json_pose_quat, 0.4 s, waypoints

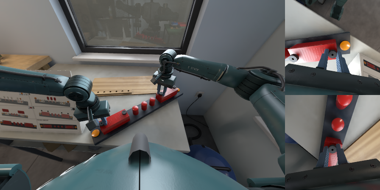R 507 -120 81, 0 0 -100, 53 85 0, 22. L 321 178 80, 0 0 -100, -20 98 0, 22. Base. Head -1 46. Camera 110 -2 474, 70 -1 -72, -2 -100 0
{"right": {"position": [0.507, -0.120, 0.081], "rotation": [0.000, -0.278, -0.960, -0.001], "gripper": 0.022}, "left": {"position": [0.321, 0.178, 0.080], "rotation": [0.002, -0.099, 0.995, 0.001], "gripper": 0.022}, "base": [0.000, 0.000, 0.000], "head": [-0.020, 0.800]}

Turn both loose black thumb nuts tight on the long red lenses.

{"right": {"rotation": [0.000, -0.677, -0.736, -0.001], "gripper": 0.017}, "left": {"position": [0.321, 0.178, 0.081], "rotation": [0.002, 0.353, 0.936, 0.000], "gripper": 0.017}}
